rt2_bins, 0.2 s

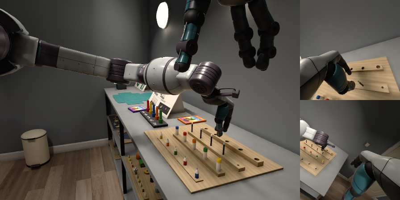R 546 -409 405, 0 0 -100, 100 0 0, 119, tips 21 -14 152, 30 130 154, 6 130 155. L 839 -112 124, 6 4 -100, -89 -45 -7, 12, tips 21 -35 153, 23 -81 155, 9 -55 93. Base. Camera 323 -657 415, 36 90 -23, 93 -37 -2

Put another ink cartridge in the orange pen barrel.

0 128 128 128 128 128 128 0 128 128 128 128 128 128 128 128 128 129 123 120 128 128 128 229 128 128 128 128 128 128 128 128 128 128 128 128
